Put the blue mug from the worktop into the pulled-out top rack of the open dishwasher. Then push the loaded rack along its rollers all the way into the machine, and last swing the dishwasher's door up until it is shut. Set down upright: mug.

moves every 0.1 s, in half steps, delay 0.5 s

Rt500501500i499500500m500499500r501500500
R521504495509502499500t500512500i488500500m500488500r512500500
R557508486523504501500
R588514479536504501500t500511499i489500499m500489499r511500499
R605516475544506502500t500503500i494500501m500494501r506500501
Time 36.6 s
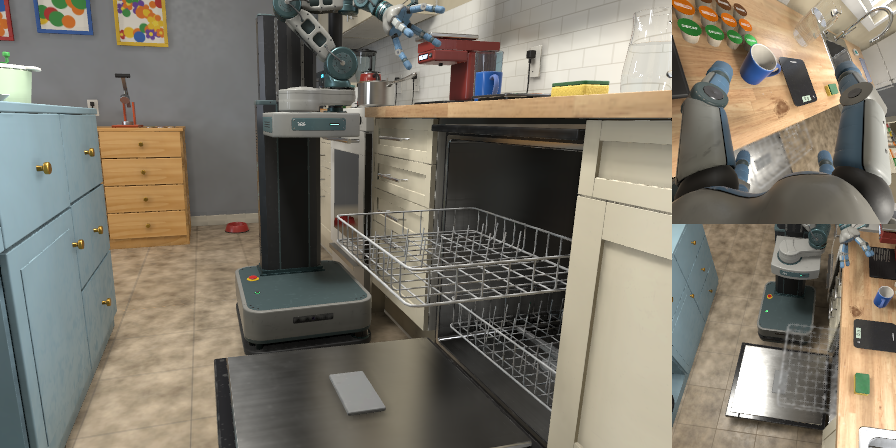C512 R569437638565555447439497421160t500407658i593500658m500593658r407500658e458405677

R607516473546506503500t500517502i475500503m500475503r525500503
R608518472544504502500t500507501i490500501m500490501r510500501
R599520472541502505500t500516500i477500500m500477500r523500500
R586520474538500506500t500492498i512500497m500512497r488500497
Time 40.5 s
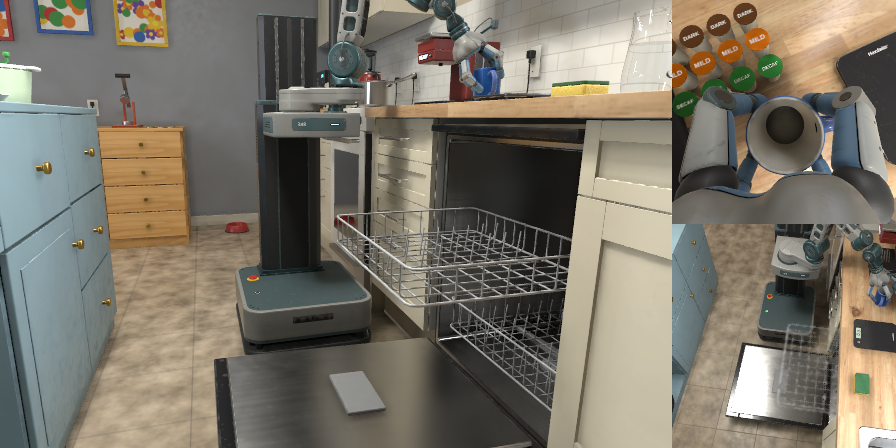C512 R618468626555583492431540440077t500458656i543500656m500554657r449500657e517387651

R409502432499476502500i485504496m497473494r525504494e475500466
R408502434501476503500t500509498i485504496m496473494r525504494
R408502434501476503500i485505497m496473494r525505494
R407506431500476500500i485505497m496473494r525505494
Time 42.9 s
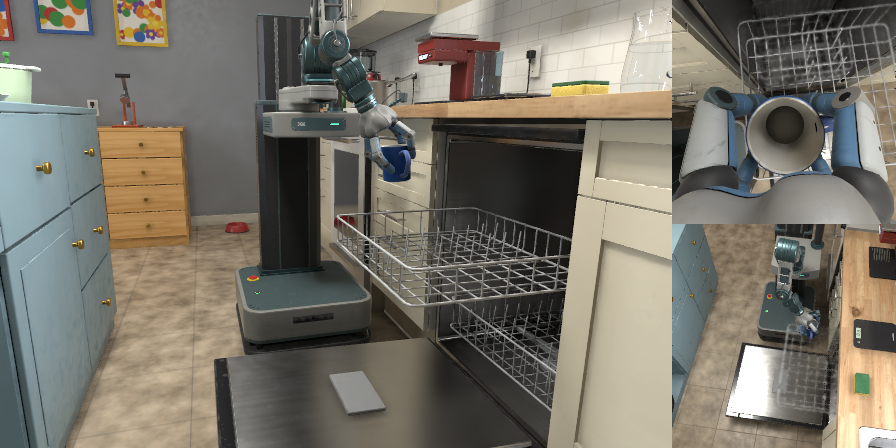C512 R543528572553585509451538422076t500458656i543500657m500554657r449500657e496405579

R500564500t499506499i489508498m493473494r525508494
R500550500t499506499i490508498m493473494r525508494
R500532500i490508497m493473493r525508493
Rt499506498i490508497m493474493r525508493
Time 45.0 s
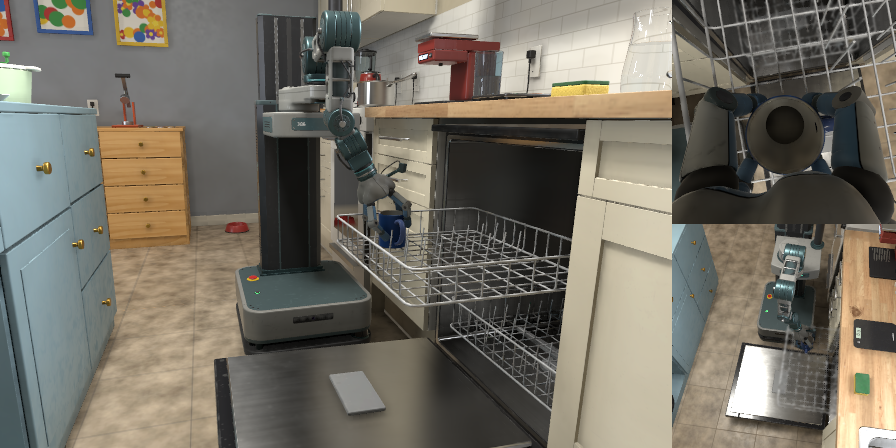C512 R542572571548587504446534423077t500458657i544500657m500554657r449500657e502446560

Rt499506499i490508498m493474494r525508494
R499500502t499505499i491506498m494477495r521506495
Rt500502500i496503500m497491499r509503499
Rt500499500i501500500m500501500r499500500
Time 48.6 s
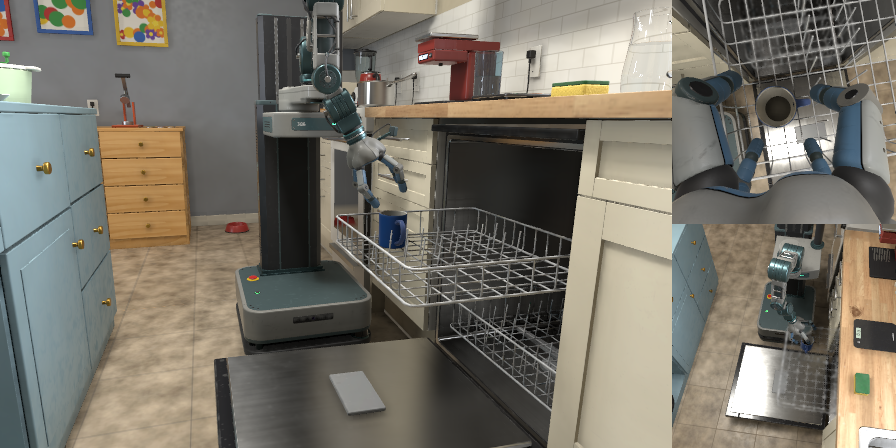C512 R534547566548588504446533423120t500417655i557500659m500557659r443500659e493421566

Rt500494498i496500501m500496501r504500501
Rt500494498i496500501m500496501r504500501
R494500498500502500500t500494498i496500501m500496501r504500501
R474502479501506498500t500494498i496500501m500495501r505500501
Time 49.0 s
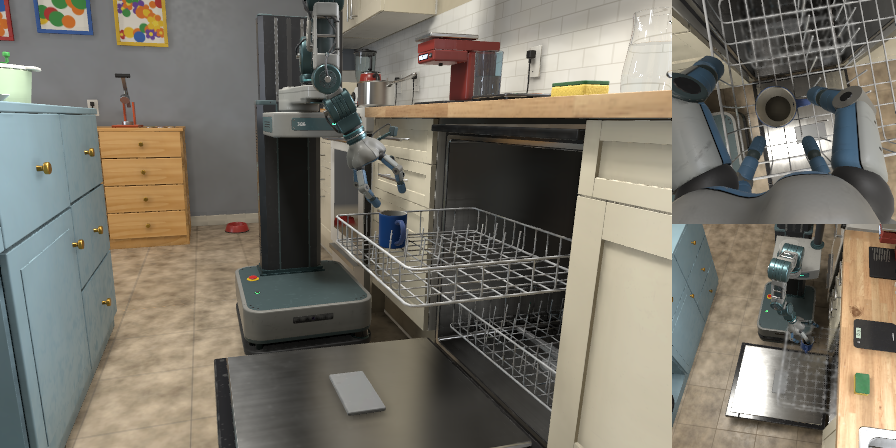C512 R534547566548588504446533423135t500399649i553500660m500552661r448500660e493421566

R450506459501512496500t500494497i495500501m500495501r505500501
R429508440501516492500t500493496i494500500m500494500r506500500
R419508434499518491500t500493496i493500500m500493500r507500500
R414508430499518491500t500494496i493500500m500493500r507500500
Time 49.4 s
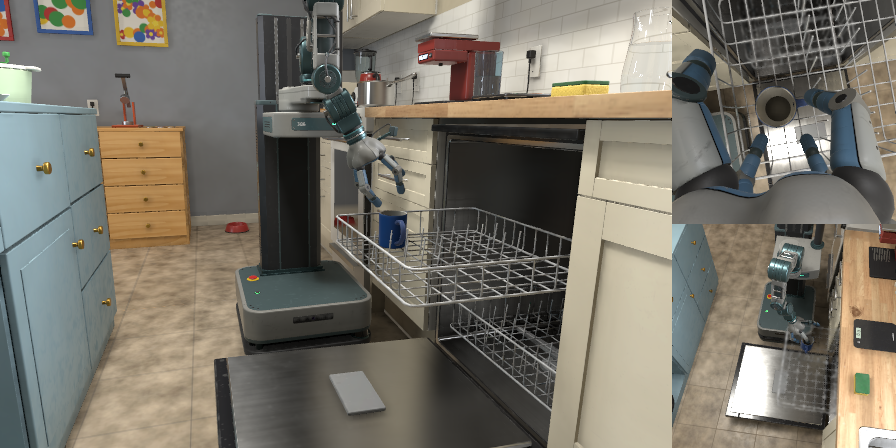C512 R534547566548588504446533423138t500391646i549500661m500548662r452500662e493421566

R416510428501518492500t500494495i493500499m500493499r507500499
R420518430501520492500t500494495i493500499m500492499r508500499
R427526435499522491500i493500499m500492499r508500499
R447544445498522493500i494500500m500493499r507500499
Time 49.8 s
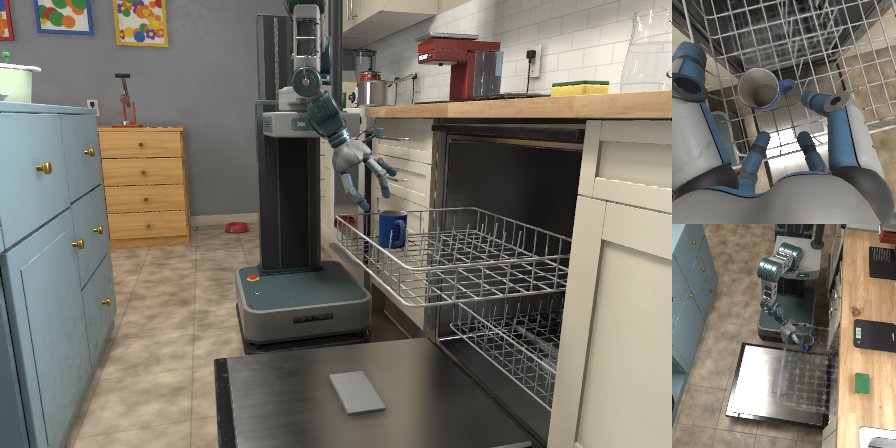C512 R522549556552586500440536429140t500383642i543500662m500542662r458500662e482423563

R471560454498522493500i494500500m500493499r507500499
R495570468498522495500i494500499m500493498r507500498
R508568480498520495500i493500498m500493498r507500498
R523556492497516497500i493500498m500493498r507500498
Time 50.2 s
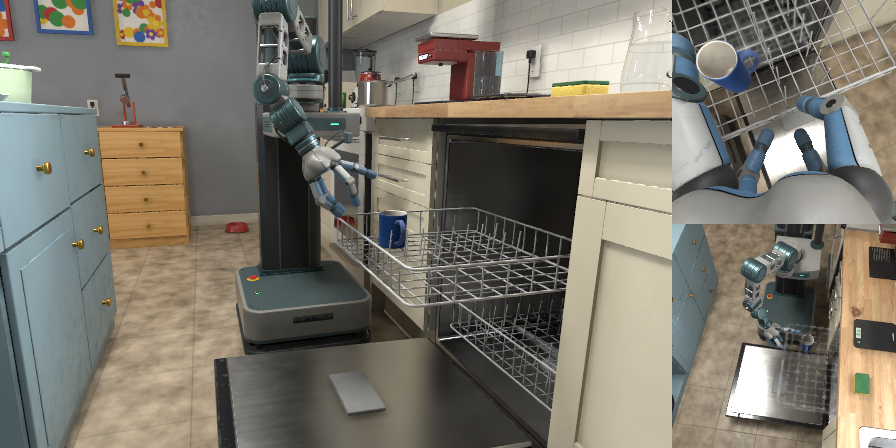C512 R505552541557582493433540438139t500375637i535500662m500533662r467500662e463429560

R533542498497514497500i493500499m500494499r506500499
R543526506497510497500i494500499m500494499r506500499
R548512510498508499500i494500499m500494499r506500499
R549504513498506499500i493500498m500495499r505500499
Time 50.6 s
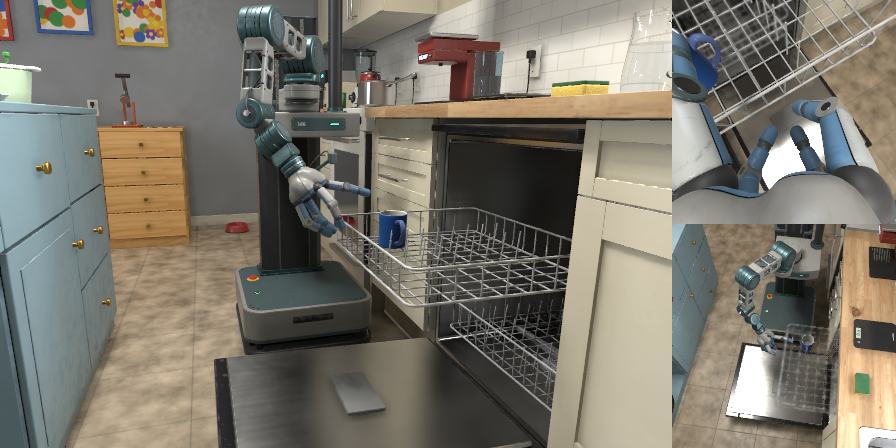C512 R500565532559579483426544449132t500374635i528500661m500525660r475500660e454443557

R550500515498504499500m500497499r503500499
R555500518499500497500
R568500518499496497500r501500499
R584500522500492496500
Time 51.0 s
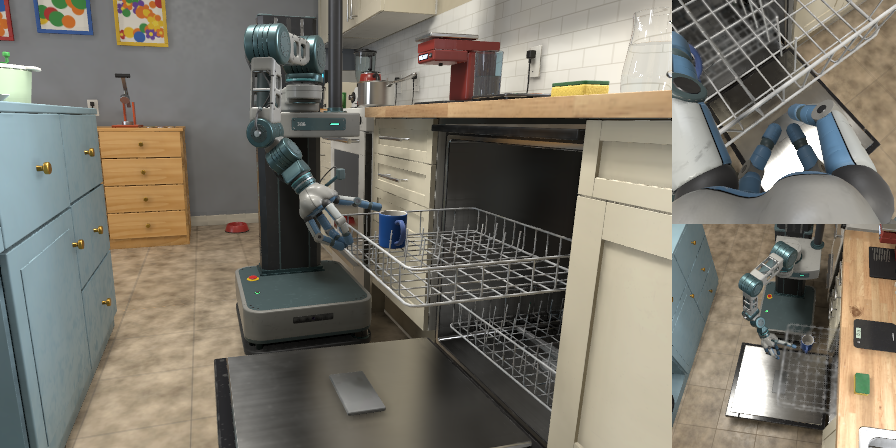C512 R507572532559577477423545455125t500374635i520500659m500518659r482500659e458454556

R597500527500490496500r501500499
R606500531500490496500
R610500532498488495500r500500501
R610500531498488495500
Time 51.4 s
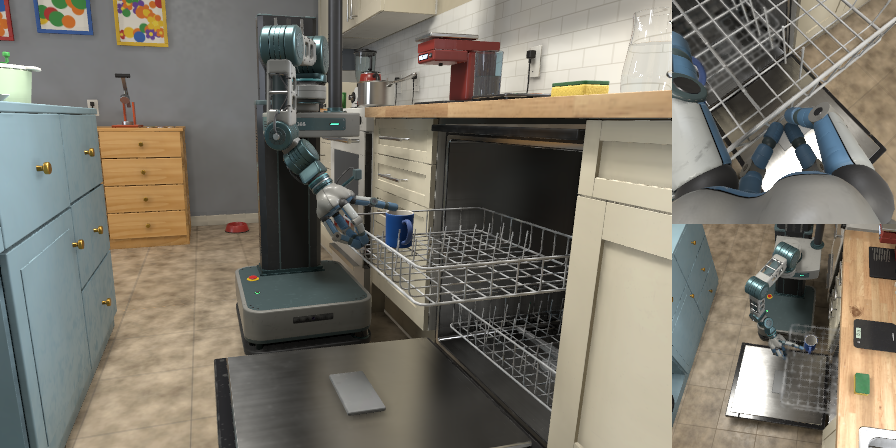C512 R518573535559576475423546456121t500374635i514500658m500514658r486500658e467455556

R609500530498488495500
R609500530500488496500i500500499
R608500532500490496500
R608500532498490495500
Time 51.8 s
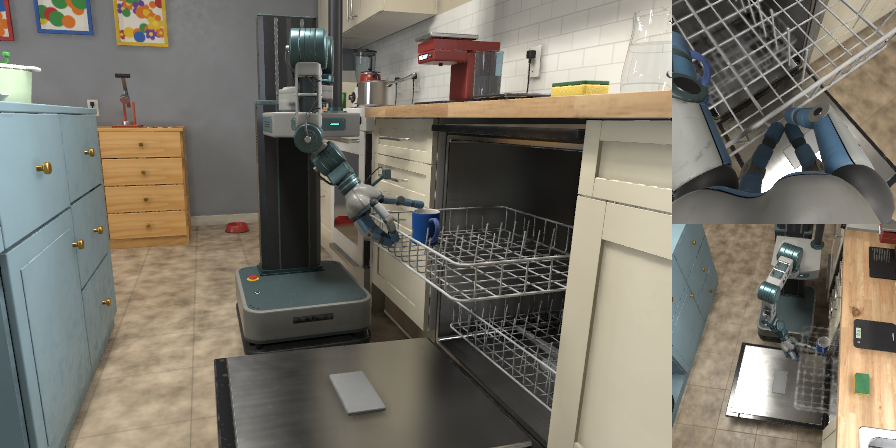C512 R539573541563575479427548451121t500374635i514500658m500514658r487500657e483456556

R607500529498488495500i501500501
R599498526498488495500i500500501
R591498525500490496500i499500501
R581500523499492497500i499500501
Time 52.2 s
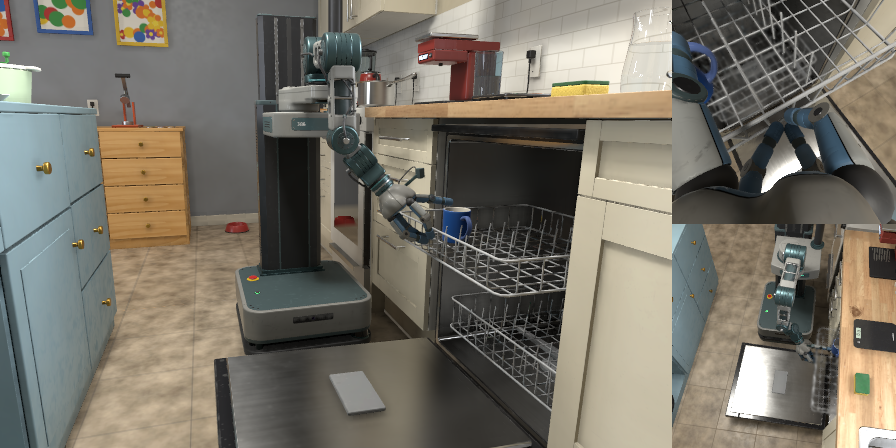C512 R563573547567572484433550444121t500374635i513500657m500514658r487500658e503458561

R574500520497494497500
R564500519499494497500i501500501
R554500515499494497500i502500500
R543500511499496497500i503500500
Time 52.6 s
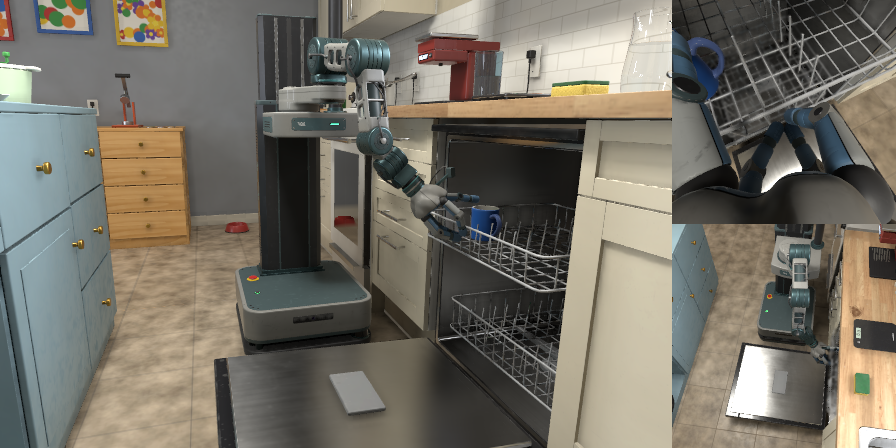C512 R585573554571570489440551439121t500374635i513500657m500514658r487500658e520461568

R535498509499496497500i504500500
R526498506i504500500
R517500505
Ri502500501
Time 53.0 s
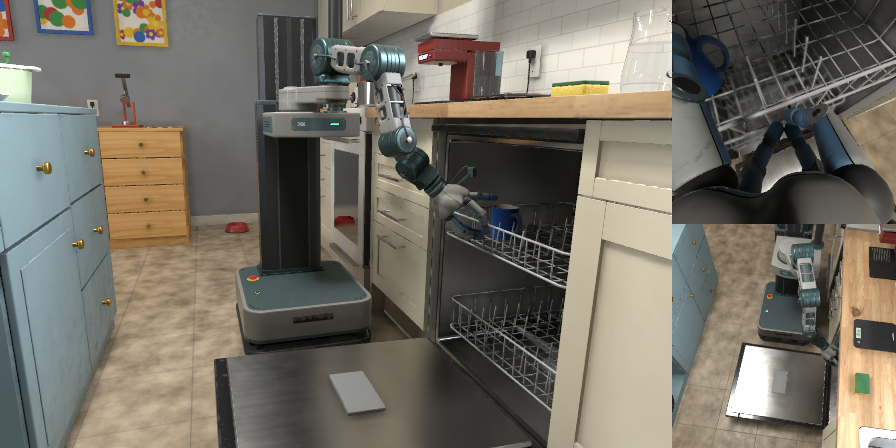C512 R600573558573568493444552435121t500374635i513500658m500514658r487500658e531463575

hold
R505500504
hold
R500500504500500500500
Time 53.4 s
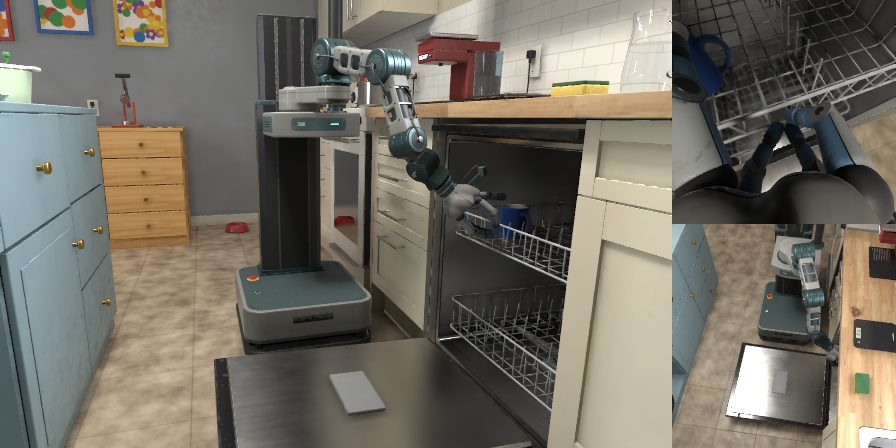C512 R607573560574567494446552434121t500374635i514500656m500514658r487500658e535465578

R469502496497508501500
R434502487496520505500
R403502473495530507500
R393502471493532508500
R391502472493534508500
R390504474493534508500
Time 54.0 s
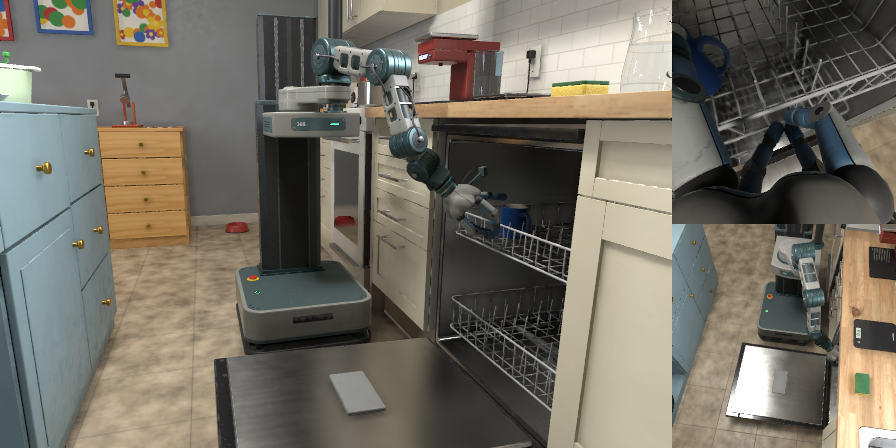C512 R607573560574567493446552434121t500374635i513500656m500514658r487500658e535465579

R389506476493534508500
R390508480493534508500
R389510486494526509500
R389512488497518507500
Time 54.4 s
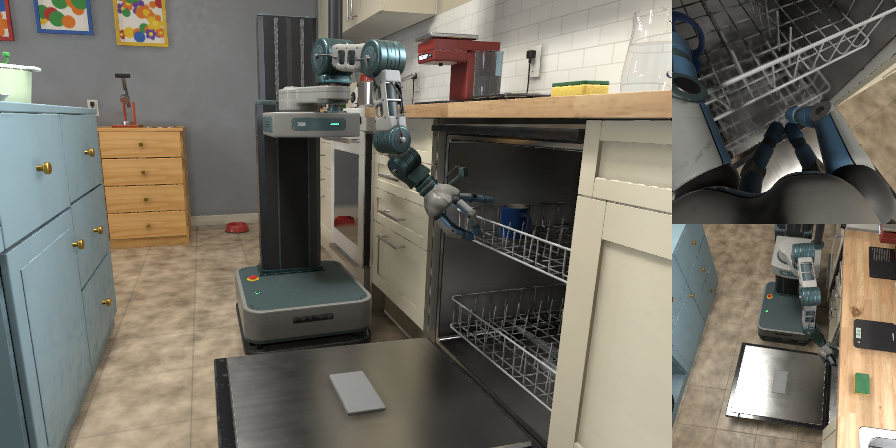C512 R589573555568570477432547443121t500374635i516500658m500514658r487500658e530460574

R386512489498512506500
R388514495500508506500
R389516499500506506500
R388518501500504504500
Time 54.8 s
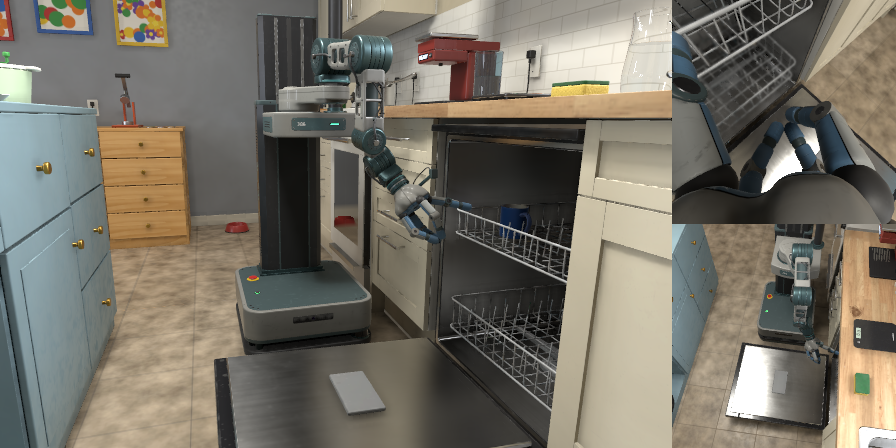C512 R565574549556571458418541460121t500374635i516500658m500514658r487500658e521459569

R388518501500504504500
R390518502500506504500
R389518504500506504500
R387518503500506504500
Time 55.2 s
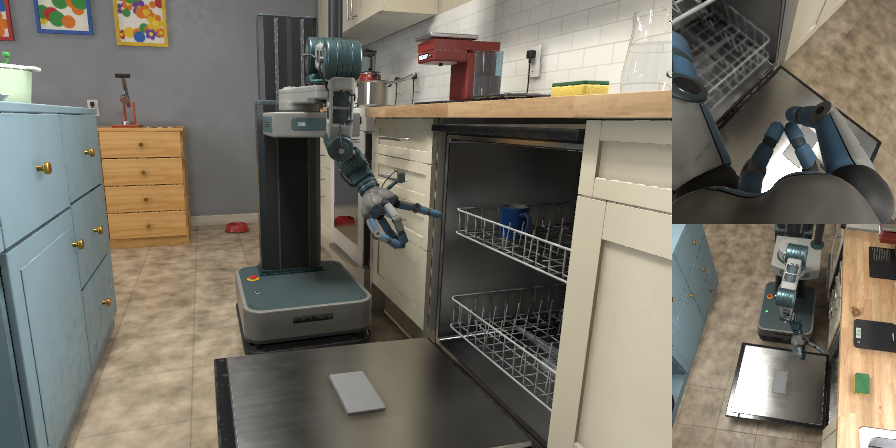C512 R541577547547573451412536468121t500374635i516500658m500514658r487500658e501463561

R388518501500506504500
R390518502500506504500
R390518502500506504500
R388516501500506504500
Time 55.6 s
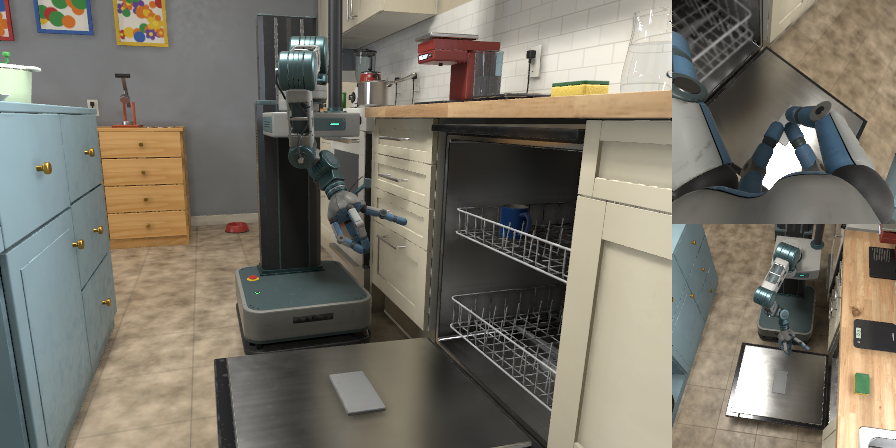C512 R516581547542575449409532472121t500374635i516500658m500514658r487500658e473470557

R387516503502506507500
R387518503502506507500
R390518502500506504500
R390518502500506504500
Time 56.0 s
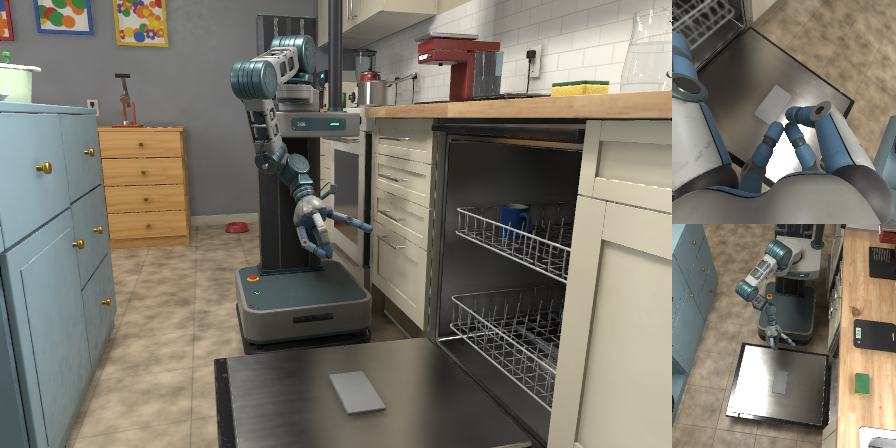C512 R492585548537576448407529476121t500374635i516500658m500514658r487500658e445475561

R387518503500506506500
R387518503502506507500
R389518504502506505500
R390518502500506504500
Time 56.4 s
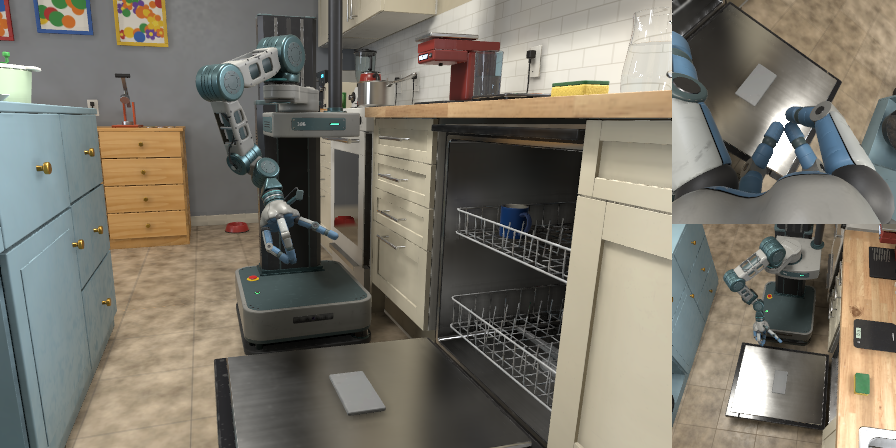C512 R468588548532578446405525480121t500374635i516500658m500514658r487500658e421476570

R388516501500508506500
R388516501502508507500
R390518502500506504500
R389518504500506504500
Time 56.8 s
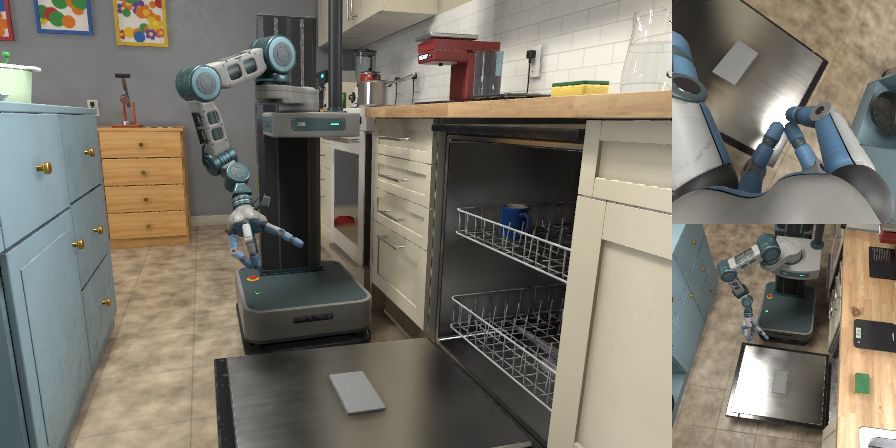C512 R443593548526579445404521484121t500374635i516500658m500514658r487500658e405476582

R387518503500506506500
R390516500502506507500
R396516502500506504500
R405514501500506506500
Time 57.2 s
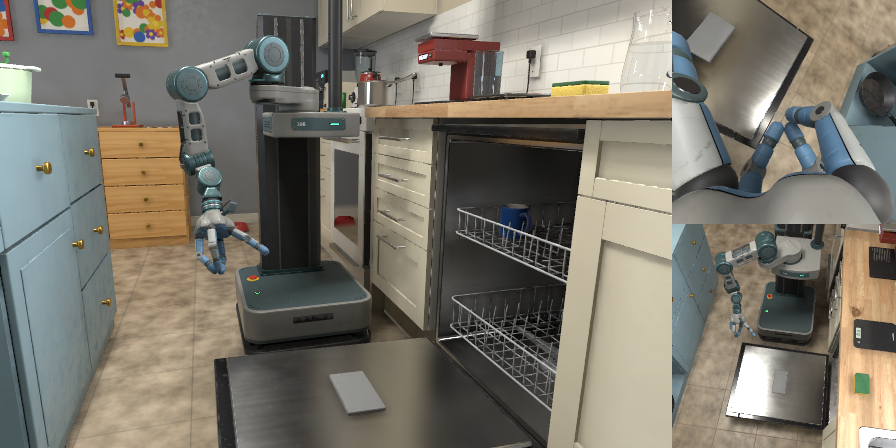C512 R419596549521580444402517489121t500374635i516500658m500514658r487500658e395476592

R418514502
R434510500500504504500
R461506502
hold
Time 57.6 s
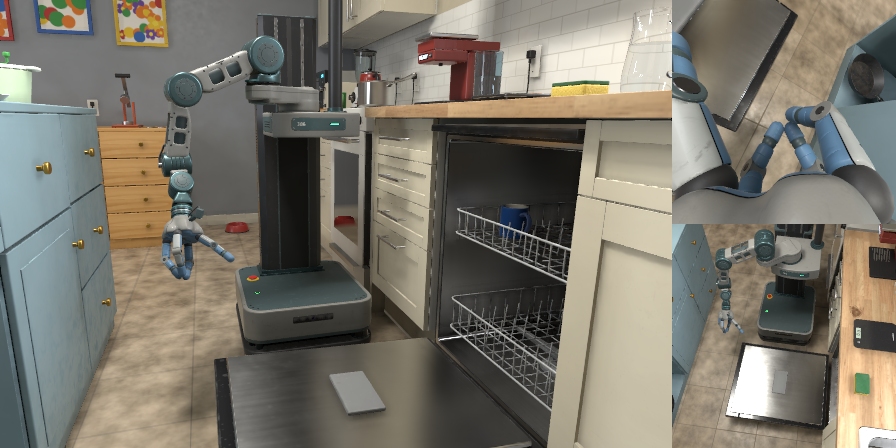C512 R395600549515581443401514493121t500374635i516500658m500514658r487500658e389480600

hold
hold
hold
R500502500
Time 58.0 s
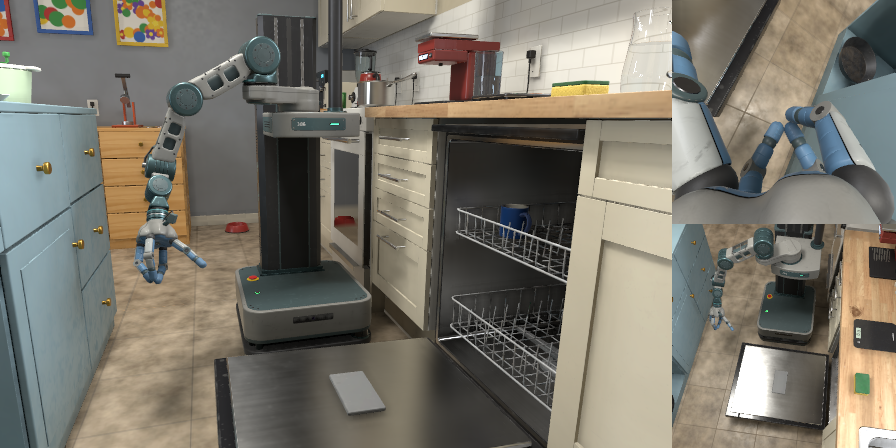C512 R377603549511581443401511496121t500374635i516500658m500514658r487500658e388486607

R500508500e496508499
R500516500e496514499
R501524498e496522499
R501528498e498528499
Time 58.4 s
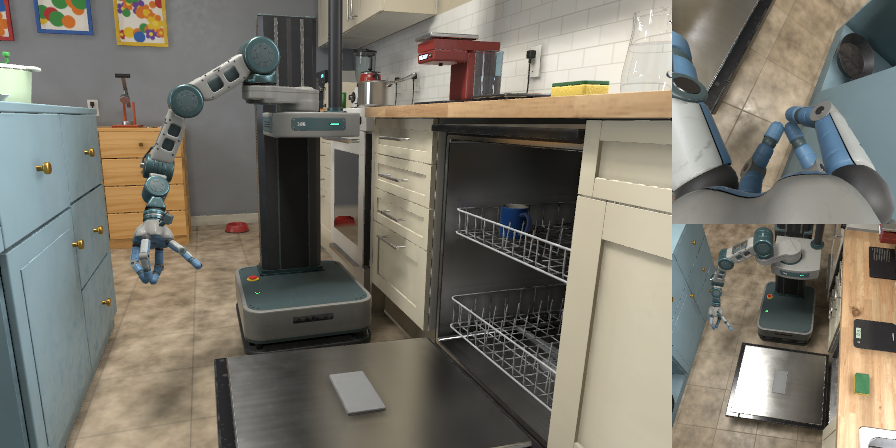C512 R375603550510581443401511497121t500374635i516500658m500514658r487500658e388487607

R499536502e499536502
R499540502e499542502
R500546500e504548501
R501552498e507556503
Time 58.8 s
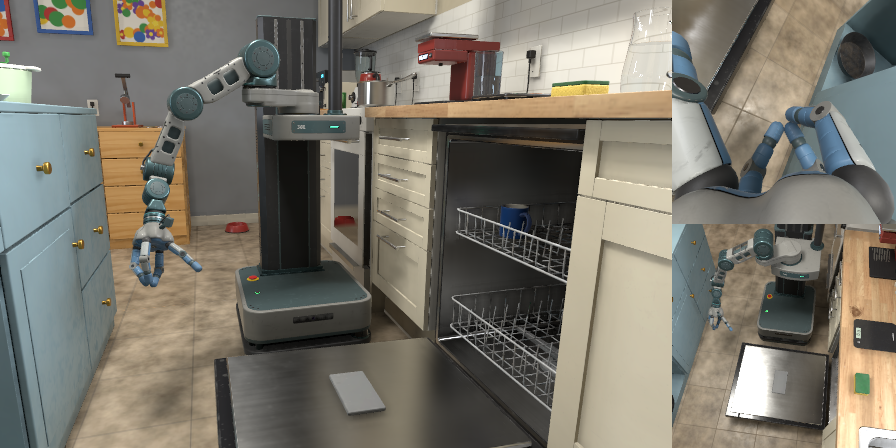C512 R375606549510581443401510497121t500374635i516500658m500514658r487500658e388488607

R500550500e506552502
R499548502e502548501
R500546500e500546500
R501544498e498544499
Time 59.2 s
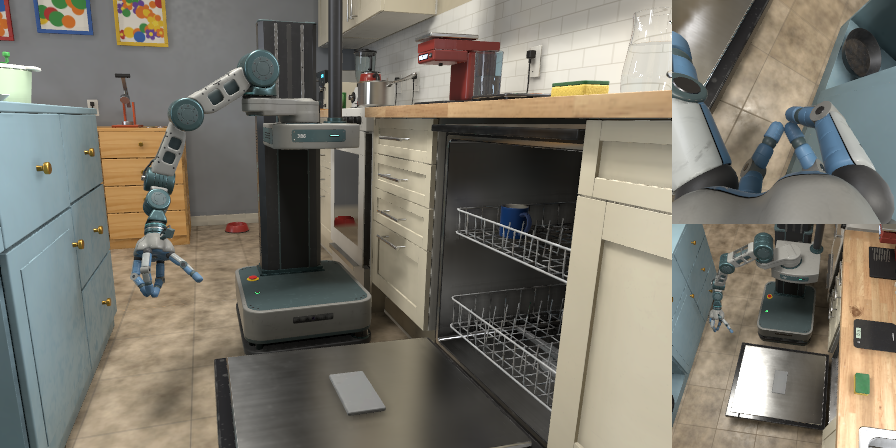C512 R375614550510581443401510497121t500374635i516500658m500514658r487500658e388496608

R500542500e500542500
R500542500e500542500
R500542500e500544500
R500540500e500540500
